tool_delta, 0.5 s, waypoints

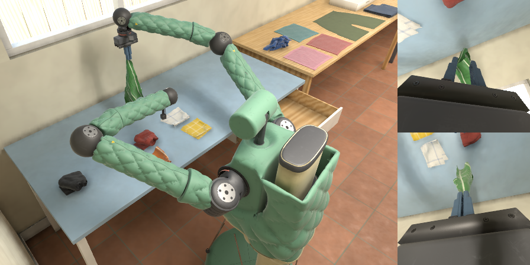R -371 799 1510, 0 100 0, -72 0 -69, 2. L -277 1011 1376, -60 61 51, -80 -48 -36, 29. Base. Camera 2031, -1 66 75, 100 1 0

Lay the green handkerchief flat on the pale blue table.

R500499500500500500503 L433467525481478439497 B500500500
